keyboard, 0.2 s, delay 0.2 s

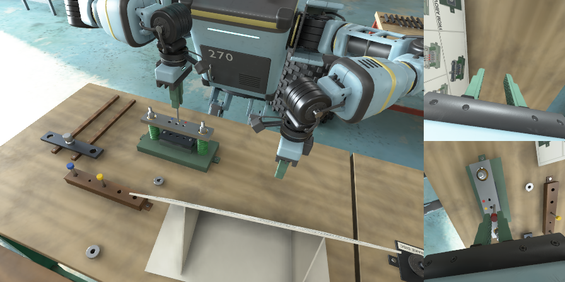R -82 406 555, -1 100 -1, -35 -1 -94, 13. L 196 485 394, 0 100 0, 35 0 94, 38. Base. Camera 617, 3 71 71, 100 -4 0

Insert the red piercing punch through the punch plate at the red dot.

R> x6
